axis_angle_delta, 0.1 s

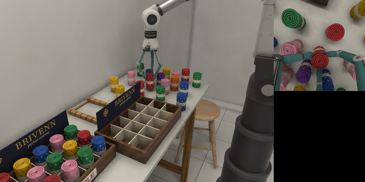R 520 -272 85, 0 0 -100, 98 -20 0, 38, tips 0 -24 199, 23 13 199, -22 13 199. Base. Camera 28 640 531, 48 -75 -46, -85 -53 -2

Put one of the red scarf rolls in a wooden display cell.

position: -1.2 2.1 5.0; gripper: 2.3; thumb: 0.0 1.2 -0.3; index: -1.8 -1.0 -0.6; middle: 1.8 -1.0 -0.5
base: 0.0 0.0 0.0
